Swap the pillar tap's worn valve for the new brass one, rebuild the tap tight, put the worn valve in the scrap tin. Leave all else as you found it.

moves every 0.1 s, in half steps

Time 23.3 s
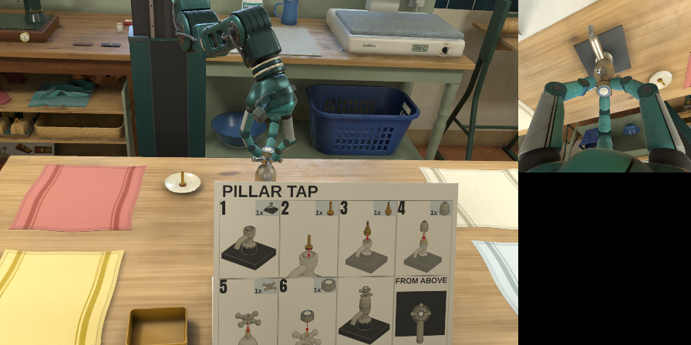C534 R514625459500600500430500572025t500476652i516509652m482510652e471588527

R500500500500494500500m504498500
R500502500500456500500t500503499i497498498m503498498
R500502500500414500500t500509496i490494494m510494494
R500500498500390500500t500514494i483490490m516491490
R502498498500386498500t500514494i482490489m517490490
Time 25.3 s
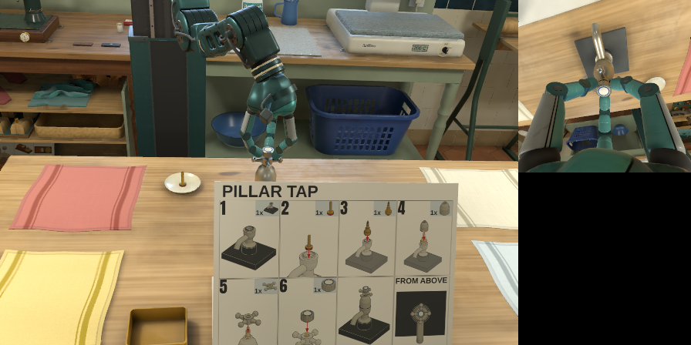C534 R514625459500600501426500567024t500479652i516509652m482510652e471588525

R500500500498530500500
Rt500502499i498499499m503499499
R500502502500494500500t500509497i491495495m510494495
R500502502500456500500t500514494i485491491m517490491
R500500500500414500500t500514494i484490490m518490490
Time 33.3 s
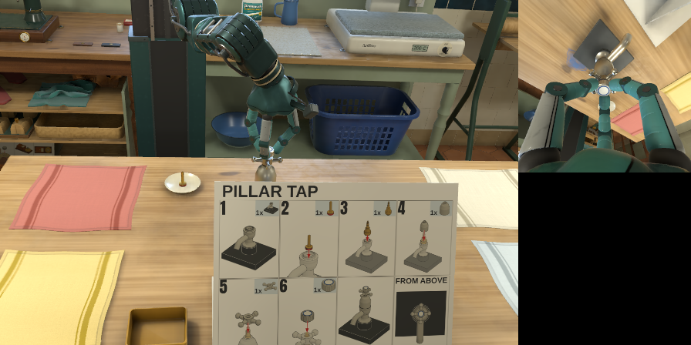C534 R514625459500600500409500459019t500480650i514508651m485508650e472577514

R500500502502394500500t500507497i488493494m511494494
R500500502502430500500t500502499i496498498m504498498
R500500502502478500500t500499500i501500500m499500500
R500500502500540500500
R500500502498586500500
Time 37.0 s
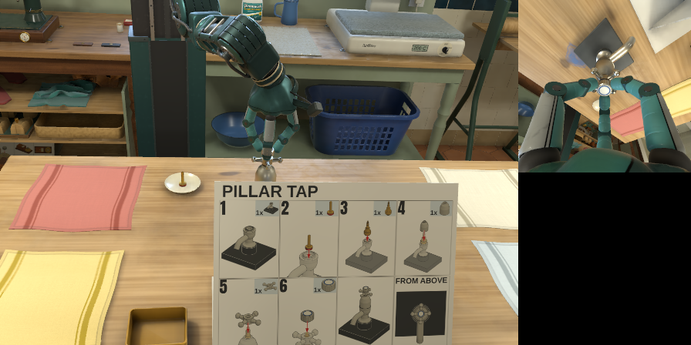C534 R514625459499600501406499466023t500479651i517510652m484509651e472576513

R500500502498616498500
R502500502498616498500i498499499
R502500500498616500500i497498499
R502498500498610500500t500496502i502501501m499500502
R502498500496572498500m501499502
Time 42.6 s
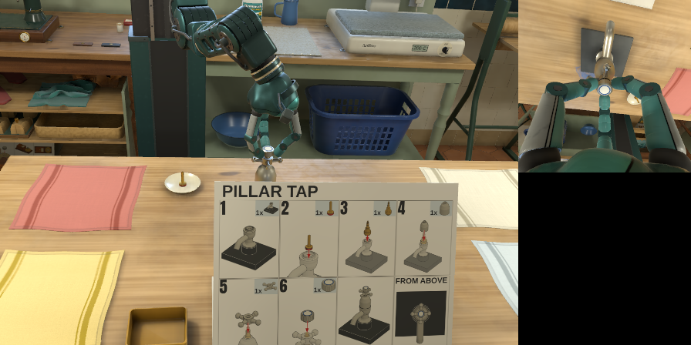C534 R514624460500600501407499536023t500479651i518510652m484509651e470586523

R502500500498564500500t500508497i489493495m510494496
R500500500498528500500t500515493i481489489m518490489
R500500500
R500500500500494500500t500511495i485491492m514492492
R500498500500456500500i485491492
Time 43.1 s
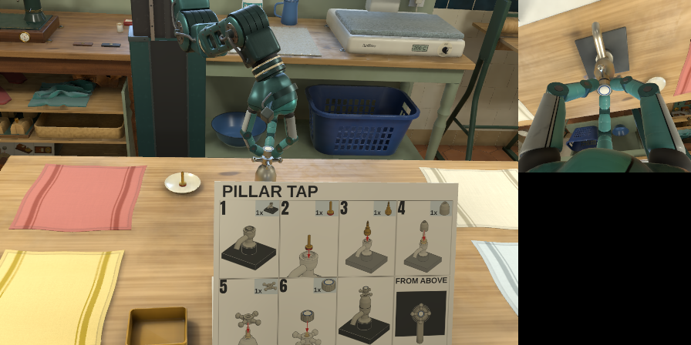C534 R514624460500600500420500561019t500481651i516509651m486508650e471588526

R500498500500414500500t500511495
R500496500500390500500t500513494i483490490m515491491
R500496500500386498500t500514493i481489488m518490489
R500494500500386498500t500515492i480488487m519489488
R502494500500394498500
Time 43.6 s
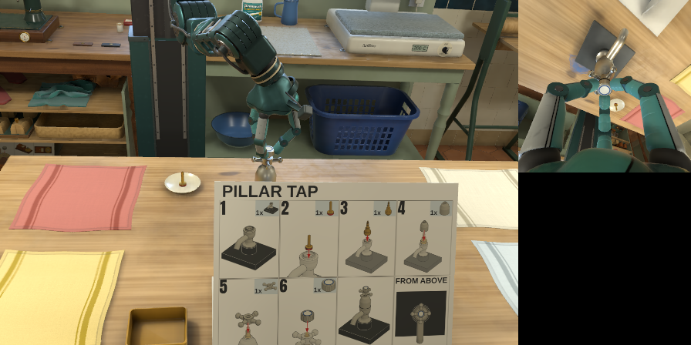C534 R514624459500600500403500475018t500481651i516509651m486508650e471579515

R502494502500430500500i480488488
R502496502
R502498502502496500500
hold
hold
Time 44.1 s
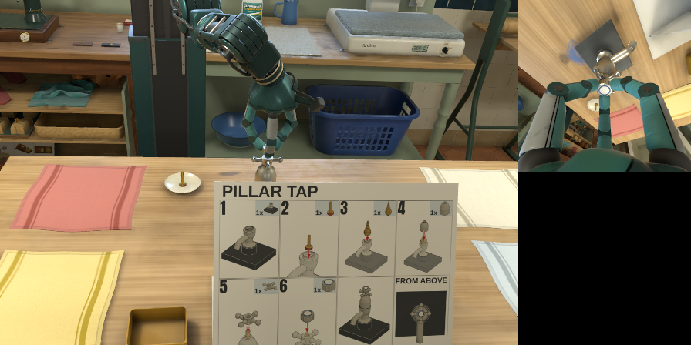C534 R514623460500600501415501447018t500482650i516509651m486508650e473573510

hold
hold
R498484500
R494468503
R485466515498504500500
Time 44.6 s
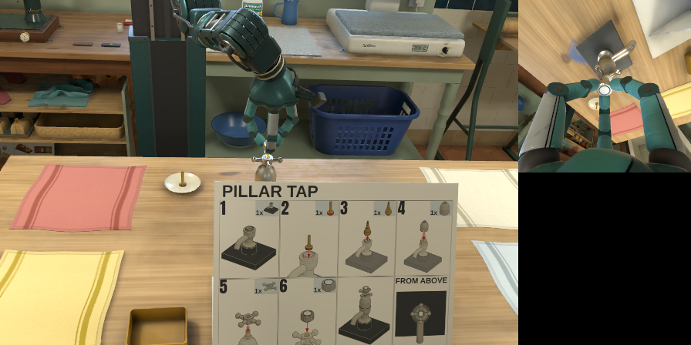C534 R514620460500600500415500447018t500482650i516509651m486508650e473573510

R473484534500508500500
R461512554500514500500
R453538562500516500500
R450558567502516500500
R450568567502516500500
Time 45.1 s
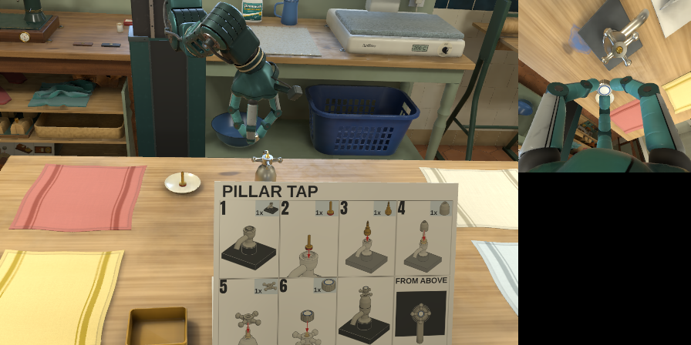C534 R504625473501600500410501457018t500482650i516509651m486508650e465588524

R450574567502516502500
R451576562500516502500
R457582558500516500500
R462590549500514500500
R471598535502512500500
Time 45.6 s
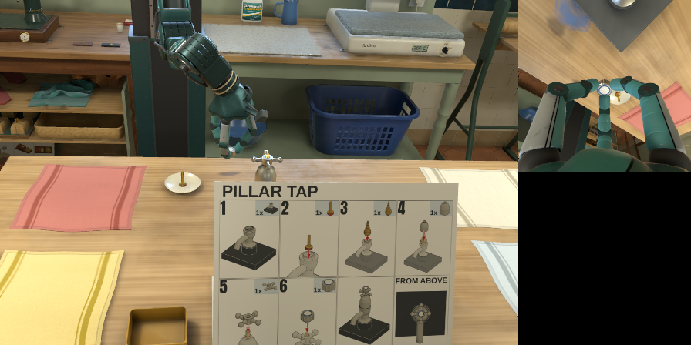C534 R492646489501600500405501470018t500482650i516509651m486508650e455601545

R480602520500510500500
R492598503500508500500
R501588490
R507568483500502500500
R507548485
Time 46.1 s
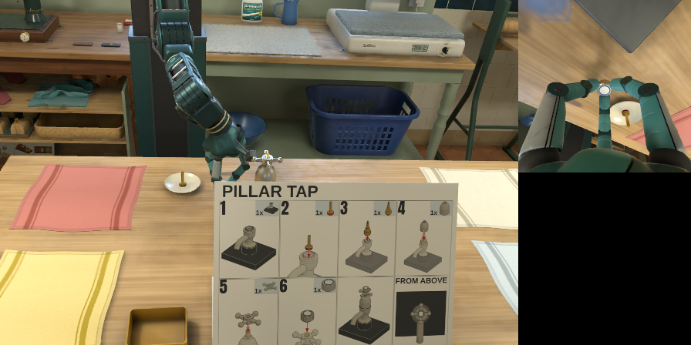C534 R490669490500600501403501476018t500482650i516509651m486508650e454602547

R503532492
R500524498
R500514502
hold
hold
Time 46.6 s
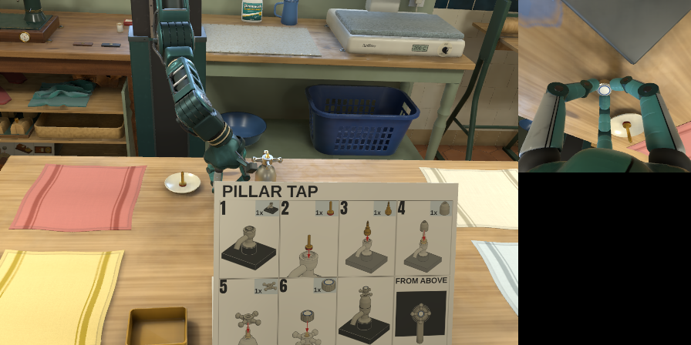C534 R491675489501600501403501476018t500482650i516509651m486508650e455601545

R500500500
Rt500512495i485491492m514491492
Rt500504499i495497498m505497498
R500500500500498500500t500499500i501500500m499500500
hold
R500498500500502500500t500498500i501501500m499501500
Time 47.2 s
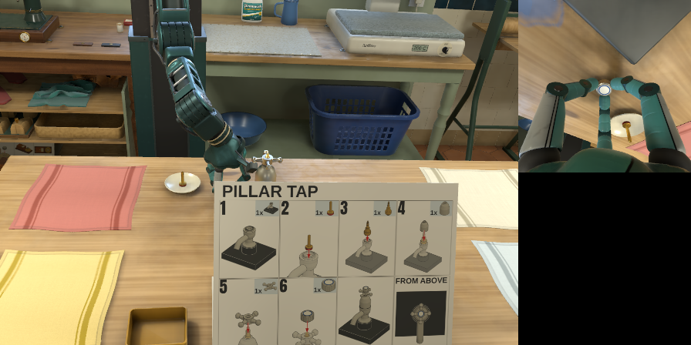C534 R491675489501600501403501475022t500480651i517510651m485509651e455601545

R500484500i502501500m498501500
R498466502t500498500
R495448508t500499499
R491436515t500498500i502501500m497502500
R495416514500498500500t500498501i502501501m496502501
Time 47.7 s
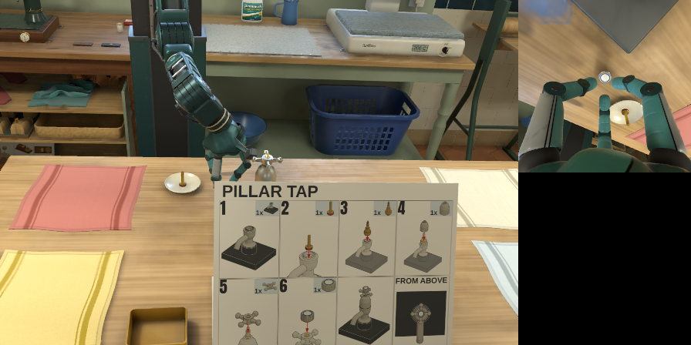C534 R490665490501600501403501476026t500478651i519511651m483510651e454603549

R501396506t500496502i504502501m495503502
R513390491500496502500m496502502
R526392472500496502500m497502501
R538400453502494500500
R543408442502494500500t500499500
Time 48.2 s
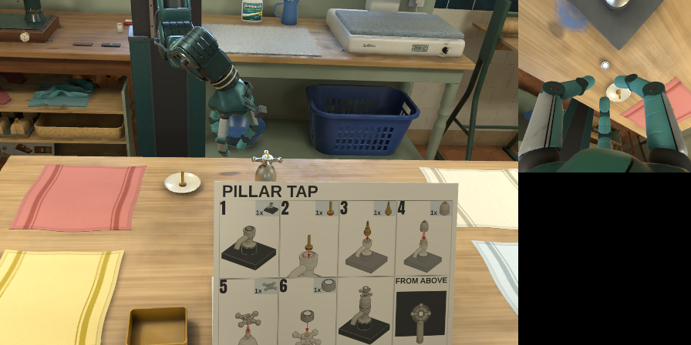C534 R493640488500600500404500474035t500474653i523513652m478513652e457600541

R546414434500494500500
R550420431500496500500
R552428429500494500500
R550440429500494500500
R543472440500496500500
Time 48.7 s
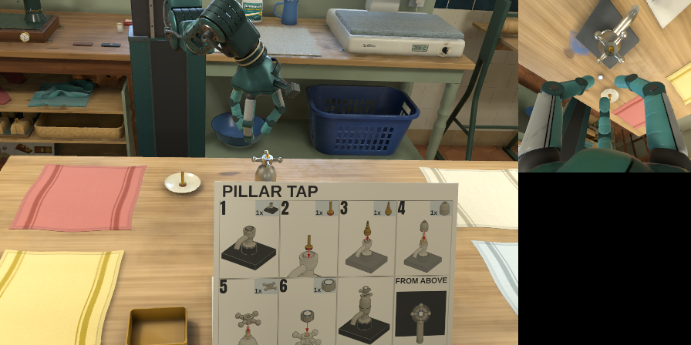C534 R507619468500600501405500468037t500473653i523513652m477513652e468584519

R534502455498496500500
R520524474
R507528487
R500524498
R500514500
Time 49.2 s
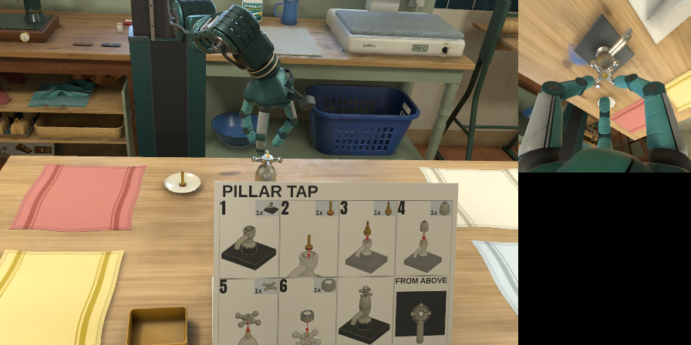C534 R512622461500600500406500466037t500473653i523513652m477513652e471579515

R500506500
hold
hold
hold
R498514500
R498526500
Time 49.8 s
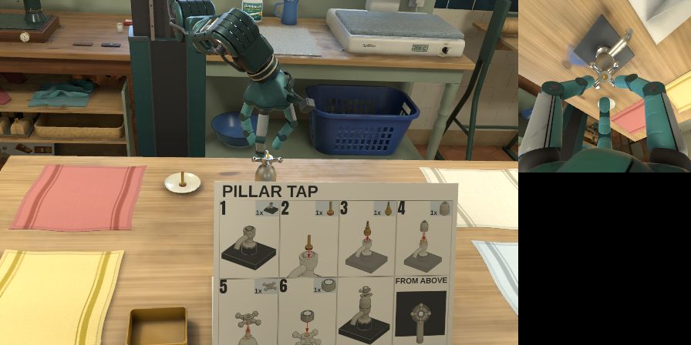C534 R512624461500600500406500466037t500473653i523513652m477513652e470579515

R498530500
R500524500
R500514498500498498500
Rt500503500i498499500m502499500
Rt500509500i493496500m507496500
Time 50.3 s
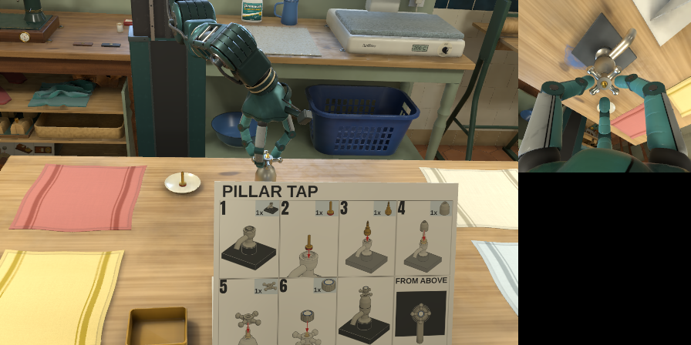C534 R511629461501600500406500466036t500474653i523513652m477513652e470580516

Rt500505500i497498500m503498500
Rt500504498i494497498m506496498
Rt500506497i491495496m509495496
Rt500505498i493496497m507496497
Rt500505498
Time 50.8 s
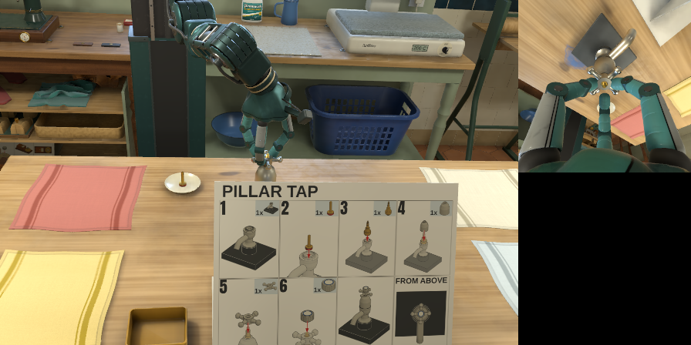C534 R512629461501600500406500466020t500480652i517510651m487507650e470580516

Rt500505498
Rt500504499i496498499m499500501
Rt500503499i497498499m498501501
Ri497498499
R500496500
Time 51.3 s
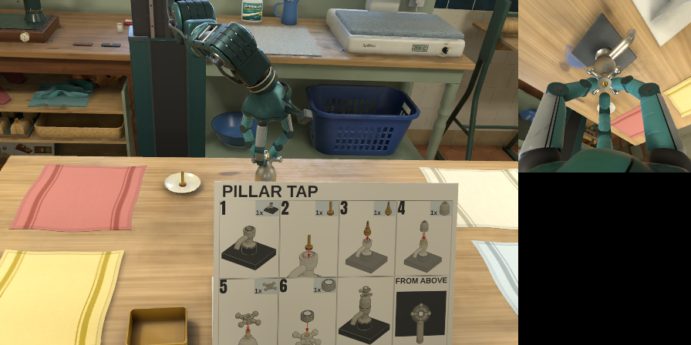C534 R512629461501600500406501466020t500480652i517510652m487508650e470580516

R500480500
R500458500
R498436500500502500500
R494424501500506500500i496497498
R486432497502512500500t500504498i495497497m502499499
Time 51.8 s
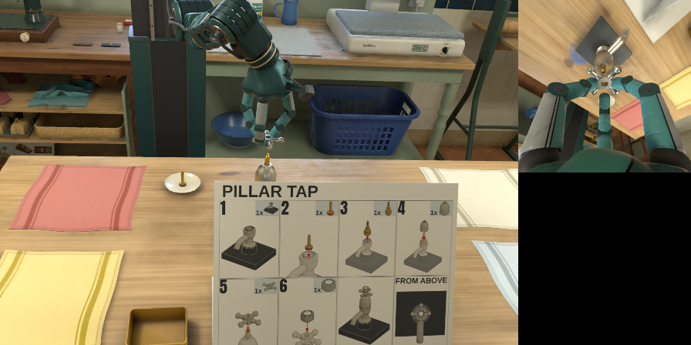C534 R511615461501600500405501468021t500480652i517510652m486508650e470578514

R478456496502518502500t500505498i494496497m503498499
R467494493500526502500t500506498i493495497m504498498
R457530492500532500500i492495496m504498498
R451562490500538500500t500507497i491494496m503498498
R451582490500540500500
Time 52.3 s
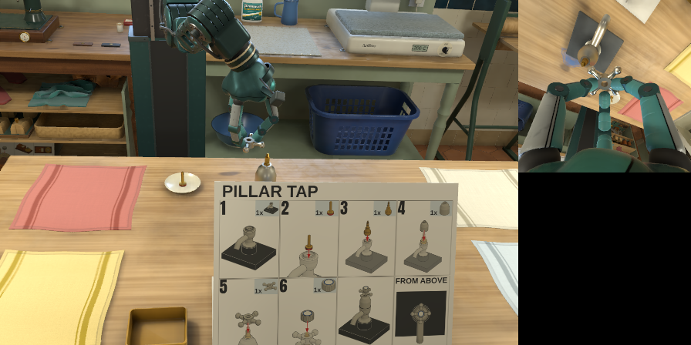C534 R502618459500600500400500491016t500480652i517510651m491505648e465583517

R449592490500540500500t500508497i490494496m502499499
R449596488500540500500
R451598488498540500500
R451600490498540500500
R453602492498538500500
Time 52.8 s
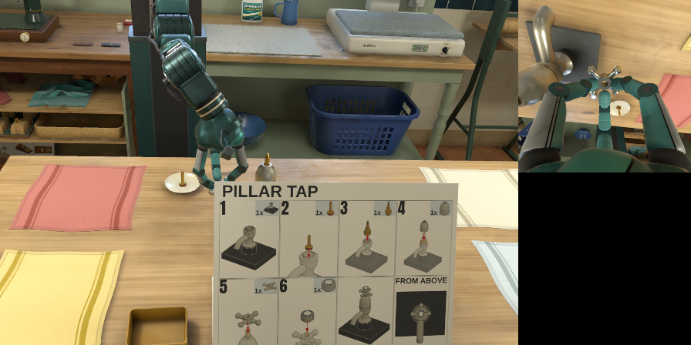C534 R488646456501600501405500531015t500480652i516509652m492504647e457591525

R455606492498534500500
R463604493498528500500
R473598494498522500500
R486580495498512500500
R494560497498506500500
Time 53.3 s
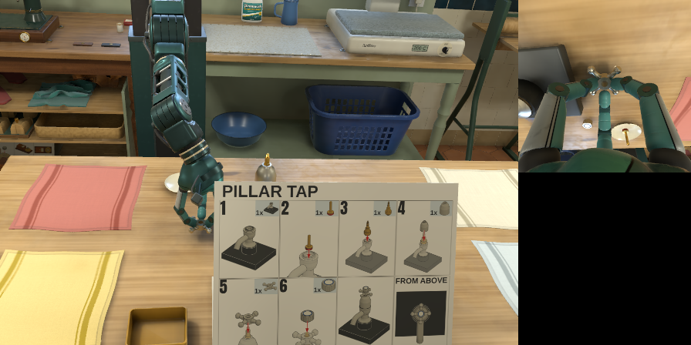C534 R480670455500600500413500549015t500480652i516509652m492504647e454592526

R500538498
R500528500
R502514500
R500504500
hold
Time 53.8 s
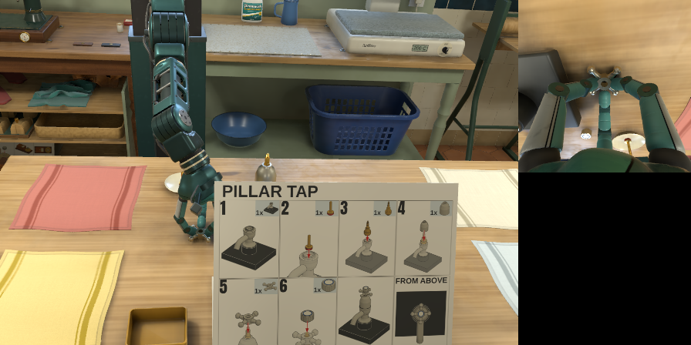C534 R480675455500600499413501550015t500480652i516509652m492504647e455590523

hold
Rt500504499i495497498
R500502502500502500500t500499500i499500500
R500502502500500500500i501500500m499501500
R500504502500496500500t500499500i502501500m498501500
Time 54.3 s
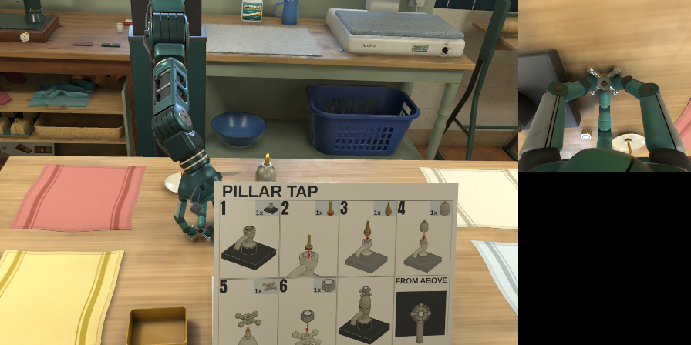C534 R480675455500600499413501549017t500478652i517510652m492505647e455590523

R500502500502498500500t500498500i502501500m497502501
R500498500t500498500i502501500
R500480500t500494500i505503500m491505503
R500458500m490506503
R502430500498500500500t500497500m490506503
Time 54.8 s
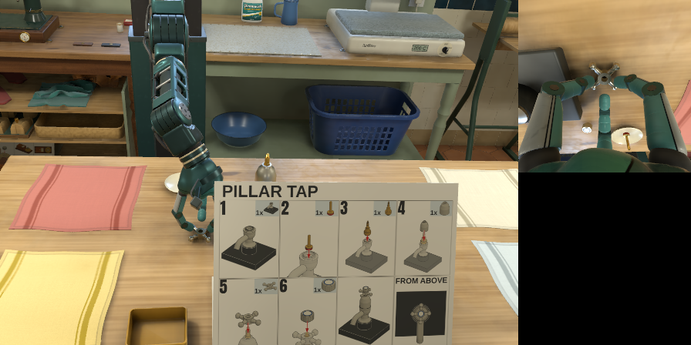C534 R480669455501600500413501549032t500473653i522513652m483510650e454591525

R502408502m493504502
R506392503498496502500m495503502
R510386505496494504500t500498500i503502500m495503501
R517386509495490506500t500492500i507504500m491505501
R523388512491488509500t500487500i511506500m488507500
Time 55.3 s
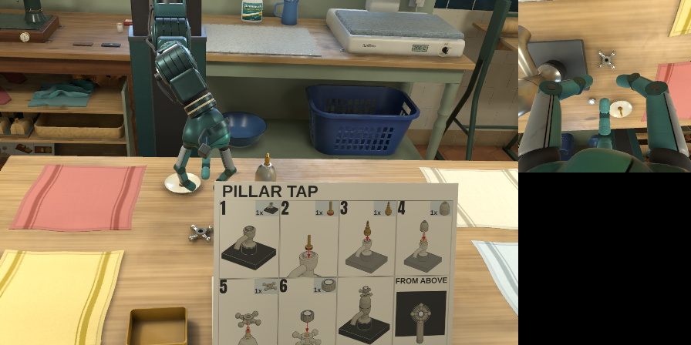C534 R483641456498600495410500544046t500468653i527516652m473515652e455595531

R534392517485482511500m490506500
R542402522481476516500
R548422524479474518500
R550440524479472518500
R550452526479472518500
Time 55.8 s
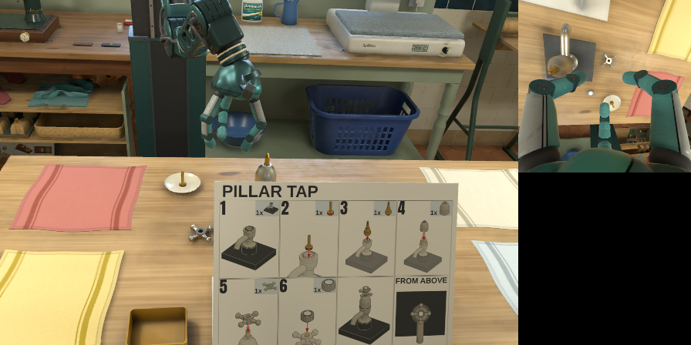C534 R494620461487596475403493524063t500460653i534520652m465520652e462595533

R548454526477472518500
R548454526477472516500
R548456526477472516500
R548458526477472518500
R548462524477472518500
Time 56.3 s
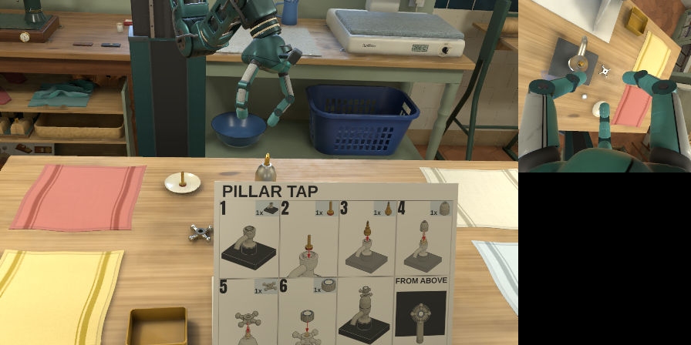C534 R506608467482586452402480502064t500460653i534520652m465520652e469596538

R546476518479472518500
R539496509479474516500
R530528495483478514500
R521556484487482509500
R510574475491488507500
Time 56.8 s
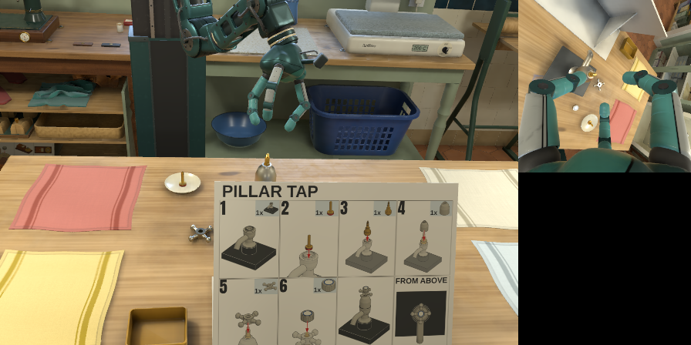C534 R515613466483575436406467487064t500460653i534520652m465520652e472597544

R502576472494494503500
R498560478
R497540486
R499522492500498500500
R498512496
